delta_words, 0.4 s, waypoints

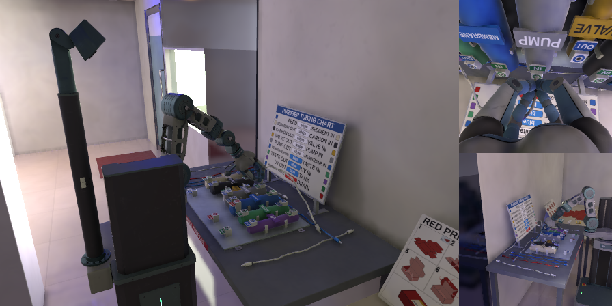R 128 605 1447, 60 78 17, 19 -35 92, 5, tips 0 -9 158, 11 0 159, 0 15 156, -14 0 156. Base. Camera 728, -1 32 95, 100 2 0

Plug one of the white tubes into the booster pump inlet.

R down 4 near 1 tipaway 0 close 5t500507497i489500495m500494497r506500497 B500500500
